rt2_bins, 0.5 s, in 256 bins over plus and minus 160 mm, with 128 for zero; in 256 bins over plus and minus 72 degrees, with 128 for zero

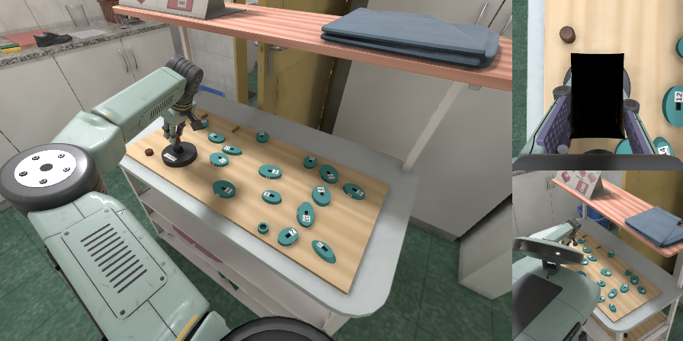R 783 416 109, 18 43 -88, 92 -38 0, 28. Base. Head 13 44. Camera 236 19 538, 70 16 -69, 22 -97 0

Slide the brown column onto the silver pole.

0 128 128 114 128 128 128 208 128 128 128 128 128
